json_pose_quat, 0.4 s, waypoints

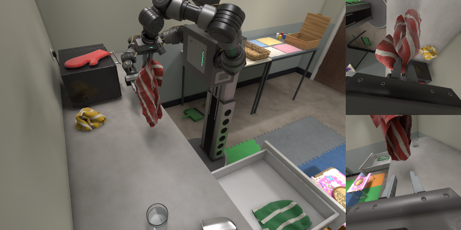R 501 -8 1092, 0 96 -29, 100 1 0, 36. L 500 175 1342, 3 -35 -94, 100 2 3, 11. Camera 766 1016 1739, -33 -70 -63, -90 43 0
{"right": {"position": [0.501, -0.008, 1.092], "rotation": [0.422, -0.566, -0.569, -0.421], "gripper": 0.036}, "left": {"position": [0.500, 0.175, 1.342], "rotation": [0.137, 0.691, 0.700, -0.115], "gripper": 0.011}}

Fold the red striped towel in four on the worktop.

{"right": {"position": [0.500, 0.004, 1.070], "rotation": [0.426, -0.563, -0.567, -0.425]}, "left": {"position": [0.500, 0.176, 1.394], "rotation": [0.168, 0.687, 0.694, -0.134], "gripper": 0.007}}
